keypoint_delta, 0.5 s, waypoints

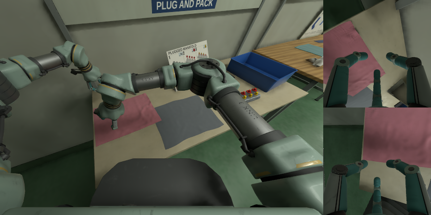R -235 432 311, -38 91 16, 92 39 -1, 51, tips 0 -33 146, 29 17 147, -29 17 147. L -371 432 569, 0 95 32, -47 -29 84, 50, tips 0 33 147, 29 -17 147, -28 -17 146. Base. Head 0 48. Camera 602, 0 75 66, 100 0 0

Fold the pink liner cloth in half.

R506508531554538479573501471t500501500i499499500m500500500 L549519518502500496498498504t500500500m500500500 B500500500
